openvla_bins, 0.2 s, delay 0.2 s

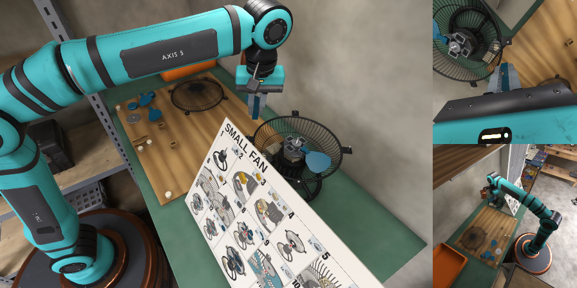R 106 -92 633, 4 66 75, -100 -3 8, 15. Base. Camera 637, -5 -67 -74

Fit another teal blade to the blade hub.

144 136 125 127 110 107 0 128 128 128
